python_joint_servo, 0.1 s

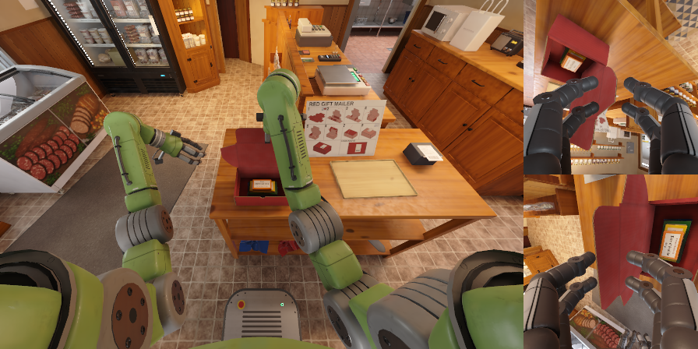R joints -22 10 77 53 36 -134 -115, 621 -36 1208, 57 0 -82, -82 0 -57, 37, tips 18 -26 147, 18 27 147, -18 27 147, -18 -27 147. L joints 24 11 68 38 94 -137 -98, 610 257 1095, 30 -57 -77, 82 57 -10, 30, tips 18 23 147, 18 -23 147, -18 -23 147, -18 23 147. Torso joints 760. Base. Head 0 52. Camera 111 3 1600, 62 0 -79, 0 -100 0
right.servo_j([-0.389, 0.170, 1.343, 0.919, 0.637, -2.342, -2.013])
right.gripper.move(0.037)
right.move_thumb(0.018, -0.026, 0.147)
right.move_index(0.018, 0.027, 0.147)
right.move_middle(-0.018, 0.027, 0.147)
right.move_ring(-0.018, -0.027, 0.147)
left.servo_j([0.418, 0.192, 1.182, 0.665, 1.649, -2.399, -1.716])
left.gripper.move(0.030)
left.move_thumb(0.018, 0.023, 0.147)
left.move_index(0.018, -0.023, 0.147)
left.move_middle(-0.018, -0.023, 0.147)
left.move_ring(-0.018, 0.023, 0.147)
torso.move(0.760)
base.move(0.000, 0.000, 0.000)
head.move(0.000, 0.902)

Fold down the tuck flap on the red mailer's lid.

right.servo_j([-0.358, 0.337, 1.267, 0.786, 0.659, -2.323, -2.030])
right.gripper.move(0.027)
right.move_thumb(0.018, -0.020, 0.145)
right.move_index(0.018, 0.018, 0.145)
right.move_middle(-0.018, 0.017, 0.145)
right.move_ring(-0.018, -0.017, 0.145)
left.servo_j([0.404, 0.295, 1.096, 0.611, 1.693, -2.413, -1.824])
